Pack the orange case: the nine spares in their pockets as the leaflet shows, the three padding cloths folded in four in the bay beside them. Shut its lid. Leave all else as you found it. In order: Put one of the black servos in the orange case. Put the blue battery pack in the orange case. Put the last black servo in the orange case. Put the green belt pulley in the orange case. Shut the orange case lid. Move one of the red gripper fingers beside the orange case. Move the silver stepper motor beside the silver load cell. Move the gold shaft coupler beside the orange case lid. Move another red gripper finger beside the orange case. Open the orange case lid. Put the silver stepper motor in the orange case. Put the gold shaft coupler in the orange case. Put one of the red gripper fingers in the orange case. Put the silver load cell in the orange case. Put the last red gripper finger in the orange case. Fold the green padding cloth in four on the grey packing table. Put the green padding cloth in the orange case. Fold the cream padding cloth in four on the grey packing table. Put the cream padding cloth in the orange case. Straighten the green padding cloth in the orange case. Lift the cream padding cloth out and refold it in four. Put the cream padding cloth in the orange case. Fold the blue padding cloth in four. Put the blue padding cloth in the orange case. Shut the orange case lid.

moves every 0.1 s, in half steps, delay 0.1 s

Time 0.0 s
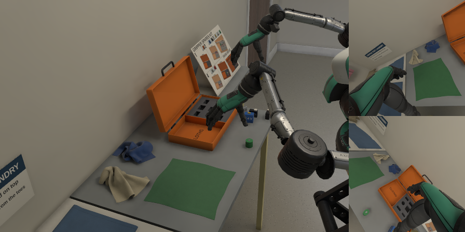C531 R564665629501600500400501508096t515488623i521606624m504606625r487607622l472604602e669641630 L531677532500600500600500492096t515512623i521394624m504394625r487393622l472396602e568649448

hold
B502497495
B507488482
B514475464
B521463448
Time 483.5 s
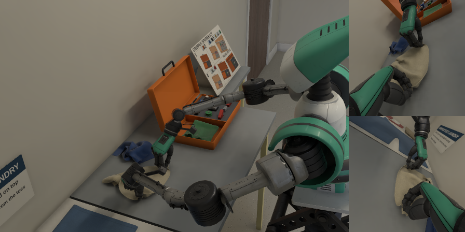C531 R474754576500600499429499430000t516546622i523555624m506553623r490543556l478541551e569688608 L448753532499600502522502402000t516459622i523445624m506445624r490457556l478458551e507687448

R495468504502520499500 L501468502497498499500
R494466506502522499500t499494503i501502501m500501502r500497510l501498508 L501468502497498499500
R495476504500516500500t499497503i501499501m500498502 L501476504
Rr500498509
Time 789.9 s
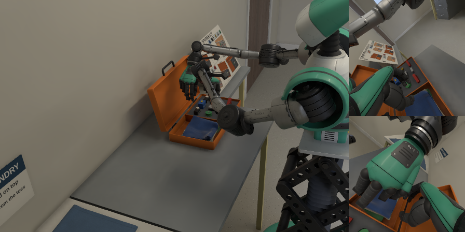C531 R507715653501600500458500409031t515524624i523570626m506570625r490540566l479539560e594673660 L528714643500600500457500410031t515476624i524431626m506430625r490459566l478461560e540682545

L500504500
hold
hold
R503492501500502500500t500501500i500499500m500499500 L499494492
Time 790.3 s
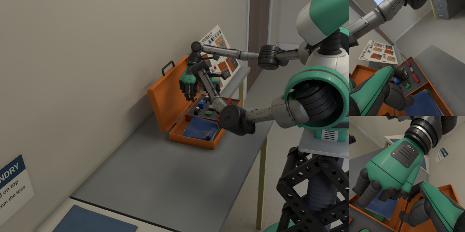C531 R507716653502600500458500409031t515524624i523570626m506570625r490540566l479539560e593674658 L528715643500600500457500410031t515476624i524431626m506430625r490459566l478461560e541682545

R504484501500506500500t500503500i500498500 L497490484500498500500e487498481
R508474504500510500500t501508499i500495499m500497499r500500498l500501498 L494484470500496500500e478498465
R508466506503512501500t500501500i500499500m500499500r500501500l500501500 L490478459500494500500e475500456
R511458507503514501500t500498500i500501500 L488472447500492500500
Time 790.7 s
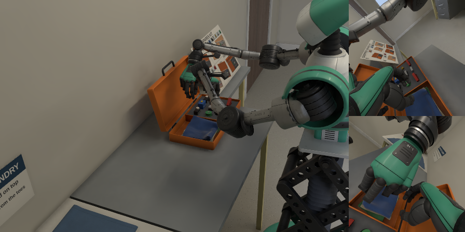C531 R508712654502600500454501411024t515528624i523567625m506568625r490540565l479539559e594674660 L527713639500600500458500409031t515476624i524431626m506430625r490459566l478461560e539682542

R511452507500518500500t500498501i500501501m500500501r500500501l500500501 L488468441499490498500t500502500i500497499m500497500
R512450511498522501500t500499500 L489468436499488498500t500505500i500494499m500495500
R510452511499526503500i500499500m500499500 L489472436500486500500i500495500m500495500
R509454514497530503500 L488476434500484500500
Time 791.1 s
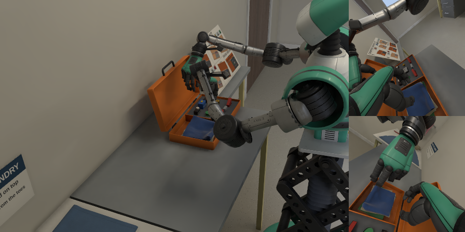C531 R510703656501600500443501418027t515526624i523568626m506568625r490540566l479539559e599673664 L525707627500600500466500406037t515479624i524427625m506427625r490459566l478461560e535684531

R507456515497532503500 L490478434500482500500
R505456515497534505500 L490480434499478498500
R504458513497536505500 L492482431497478499500
R505460515496538506500 L492482431497478499500
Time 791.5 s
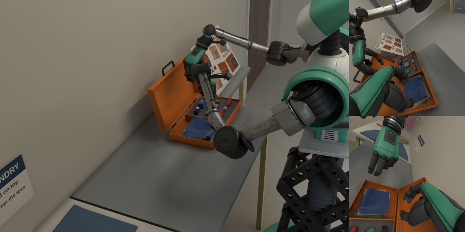C531 R511694659498600499425498433026t515526624i523567626m506568625r490540566l479539559e605674668 L522702614500600501479501402041t515481624i524425626m506425625r490459566l478461560e533687518

R503460516496538506500 L492482433500478500500
R503460516496538506500 L490482434500476500500
R501458516496538506500t500502500i500498500m500498500 L490484434499476498500t500502500i500498500m500498500
R497462516498538507500t500503499i500497499r500500499 L492484433497476499500t500506500i500495500m500495500
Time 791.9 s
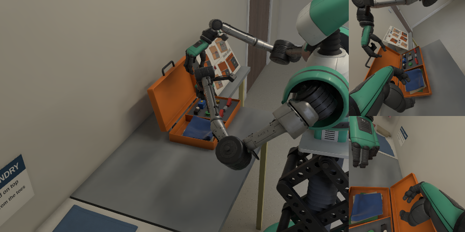C531 R511686662494600497410493456026t515526624i523567626m506567625r490540566l479539559e610673671 L520699600499600501495501400041t515481624i524425626m506425625r490459566l478461560e534688505

R492466520498538507500t500501500i500499500r499500500 L492486433497476499500t500505500i500495500
R484470522499538509500t500503499i500498499m500498499r500500499 L492488433500476500500
R477472525499538511500t500508498i500496499m500496498r500500498l500500498 L492490433500476500500
R472476524499536511500t500499500i500499500m500499500r501500500l500499500 L495492434497474499500
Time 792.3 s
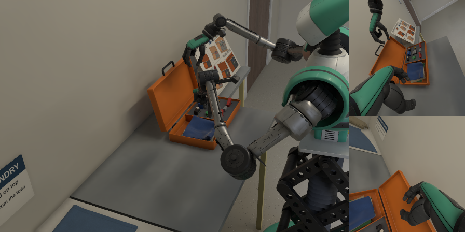C531 R509680666488599499403488481021t515529624i523565625m506565625r490540566l479539559e612672672 L519696587500600501512501401051t515486624i524420626m506420625r490459566l478461560e536688492

R470476525500536513500t500502500i500499500m500499500r500500499l500500499e494490502 L493492435497474499500
R471478527500538513500t500495502i500503501m500503502r500500501l500500501 L493492435499474498500
R471478527500538513500m500502501 L495492434500474500500
R470480525499534511500 L495492434500474500500
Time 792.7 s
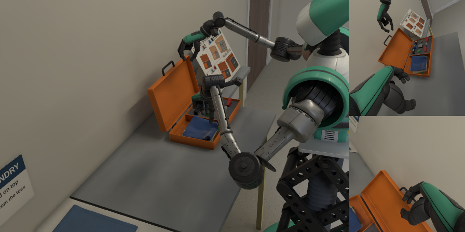C531 R503675672480598503402480507020t515530624i523564625m506565625r490540565l478539559e611671672 L517694573500600501530501405051t515486624i524420626m506420625r490459566l478461560e540686479

R468484524501532510500 L494492439498476501500
R465494522503528509500 L494494445497478499500
R465500522503522508500 L495496449499480498500
R463508521502516506500 L495496453499482498500
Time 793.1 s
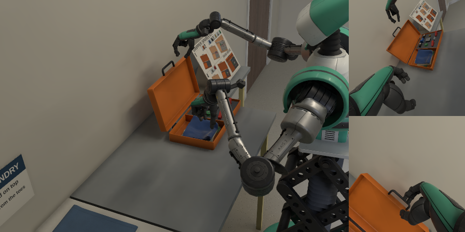C531 R496673677475596509408473527023t515528625i523565625m506566625r490540566l478539559e607670670 L516693561500600500546500411051t515486624i524420626m506420625r490459566l478461560e545681467

R462514519502514506500 L496496457500482500500
R462518519502512506500 L495496460500482500500
R462516519503510508500 L495498460500484500500
R466514518504508505500 L496498463497486499500
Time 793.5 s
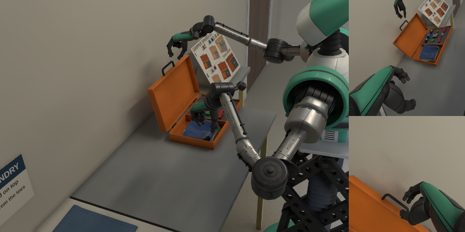C531 R488676681472595512411470535023t515528625i523565625m506566625r490540566l478539559e602670667 L515692552500600501557501418051t515486624i524420626m506420625r490459566l478461560e551675457

R471514514504508505500 L498498469497488499500
R478510510501506504500 L499498477500490500500
R485508507501504502500 L499498485500494500500
R493502504501502502500 L500498494
